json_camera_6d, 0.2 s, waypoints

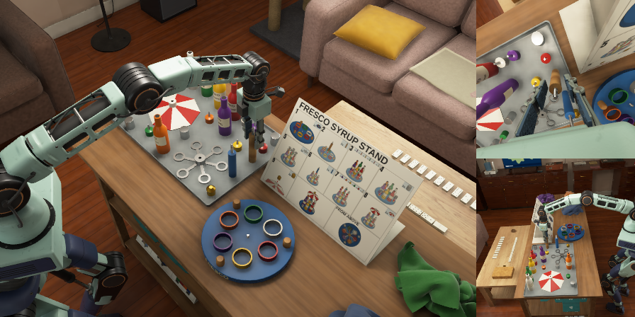R 48 -66 1464, 2 65 76, 57 62 -54, 43. Base. Camera 1184, -1 -65 -76
{"arm": {"position": [0.048, -0.066, 1.464], "rotation": [0.823, -0.441, 0.357, 0.568, 0.621, -0.541], "gripper": 0.043}, "base": [0.000, 0.000, 0.000]}

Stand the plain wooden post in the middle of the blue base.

{"arm": {"position": [0.048, -0.066, 1.464], "rotation": [0.823, -0.437, 0.362, 0.567, 0.624, -0.537], "gripper": 0.000}, "base": [0.000, 0.000, 0.000]}
